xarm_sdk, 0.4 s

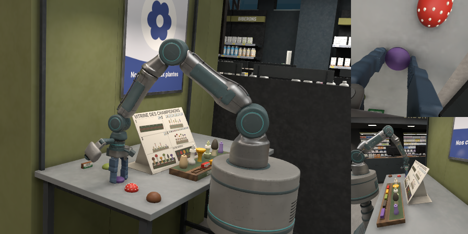R 561 164 12, 1 8 -100, 11 99 8, 54. Base. Camera -337 1403 569, 44 -88 -17, -89 -46 7
arm.set_servo_cartesian([560.6, 164.0, 12.0, 175.3, -0.1, 173.4])
arm.set_gripper_position(509)
base.move(0.0, 0.0, 0.0)

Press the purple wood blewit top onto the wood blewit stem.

arm.set_servo_cartesian([555.2, 150.1, 66.6, 175.1, -0.2, 173.4])
arm.set_gripper_position(409)
